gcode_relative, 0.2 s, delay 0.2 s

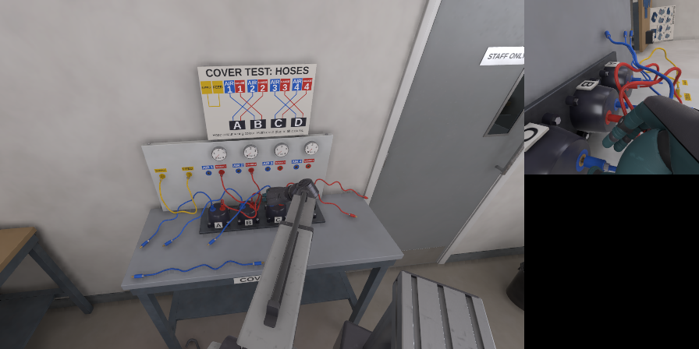R 294 -660 975, 37 -61 -71, 82 57 -6, 29, tips 22 27 122, 21 68 123, 4 74 123, -13 74 119, -23 56 103. Base. Head -64 35. Camera -10 89 1696, 35 -74 -58, -90 -43 0

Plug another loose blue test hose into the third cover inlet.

G91 G1 X3.2 Y-6.4 Z1.6 A4.4 B2.2 C0.1 S28.9
M100 (little) -0.7 3.0 1.5
